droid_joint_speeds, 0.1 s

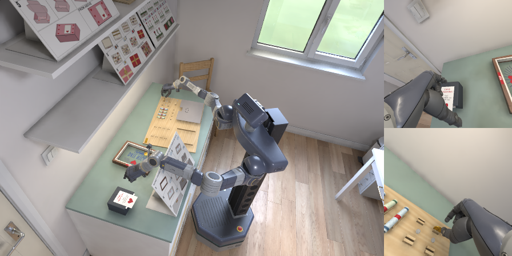R joints 89 80 -72 25 110 -54 -56, 367 -820 65, 22 -9 -97, 89 -38 24, 5, tips 15 32 125, 16 61 126, 6 44 74, -10 40 66, -21 39 60. L joints 13 111 -105 53 98 -55 41, 691 42 202, 1 -14 -99, -100 8 -2, 64, tips 15 7 125, 15 -101 125, 6 -44 74, -9 -40 66, -21 -40 60. Torso joints 479. Base. Camera 694 877 1422, -24 -67 -70, -96 25 9

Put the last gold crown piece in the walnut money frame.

[-0.07, -0.09, 0.13, -0.17, 0.08, -0.05, -0.27, 0.95, 0.000, 0.000, 0.000, 0.000, 0.000, 0.000, 0.000, 0.000, 0.000, 0.000, 0.000, 0.000, 0.000, 0.000, 0.000, 0.00, 0.00, 0.00, -0.01, 0.00, 0.00, 0.00, 0.34, 0.000, 0.000, 0.000, 0.000, 0.000, 0.000, 0.000, 0.000, 0.000, 0.000, 0.000, 0.000, 0.000, 0.000, 0.000, 0.000, 0.000, 0.000, 0.00]
